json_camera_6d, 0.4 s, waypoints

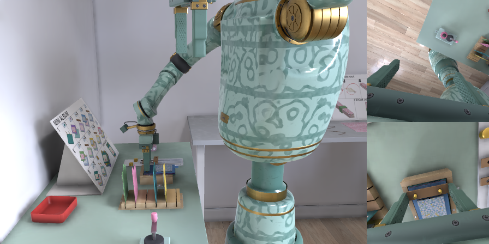R -134 155 1323, 1 97 24, -3 -24 97, 79. L 10 -131 625, 1 97 25, -24 -24 94, 110. Base. Camera 1321, -1 -97 -25
{"right": {"position": [-0.134, 0.155, 1.323], "rotation": [-0.999, 0.021, -0.028, -0.032, -0.244, 0.969], "gripper": 0.079}, "left": {"position": [0.010, -0.131, 0.625], "rotation": [-0.971, 0.071, -0.230, -0.240, -0.239, 0.941], "gripper": 0.110}, "base": [0.000, 0.000, 0.000]}

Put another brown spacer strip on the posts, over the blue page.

{"right": {"position": [-0.134, 0.165, 1.326], "rotation": [-0.999, 0.021, -0.028, -0.032, -0.244, 0.969], "gripper": 0.076}, "left": {"position": [0.011, -0.131, 0.625], "rotation": [-0.971, 0.071, -0.230, -0.240, -0.240, 0.941], "gripper": 0.110}, "base": [0.000, 0.000, 0.000]}
